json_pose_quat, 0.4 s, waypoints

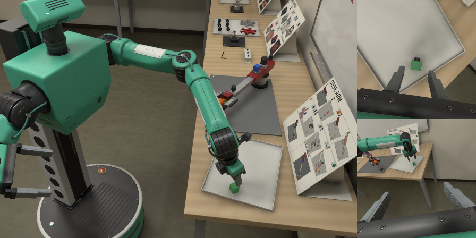R 404 -416 348, 62 65 -44, 67 -73 -12, 110. L 767 14 86, 18 25 -95, 82 -57 0, 49. Base. Camera 930 -721 938, -36 69 -63, 88 47 1
{"right": {"position": [0.404, -0.416, 0.348], "rotation": [0.238, -0.802, -0.279, -0.471], "gripper": 0.110}, "left": {"position": [0.767, 0.014, 0.086], "rotation": [0.073, -0.874, -0.459, -0.139], "gripper": 0.049}, "base": [0.000, 0.000, 0.000]}

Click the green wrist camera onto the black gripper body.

{"left": {"position": [0.770, 0.018, 0.071], "rotation": [0.072, -0.874, -0.459, -0.140], "gripper": 0.050}}
